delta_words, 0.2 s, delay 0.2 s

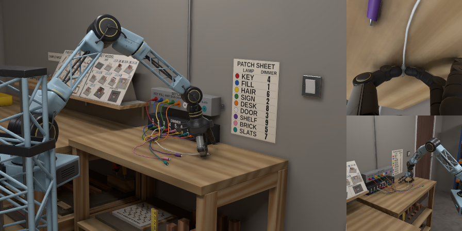R 149 569 2050, 24 97 2, 17 -7 98, 4, tips 0 -17 157, 30 123 158, 0 11 160, -30 126 156. Base. Camera 573, 0 19 98, 100 -1 0

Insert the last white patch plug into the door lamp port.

R left 1 up 20 close 4t500522485i500503497m500465471r500500500 B500500500
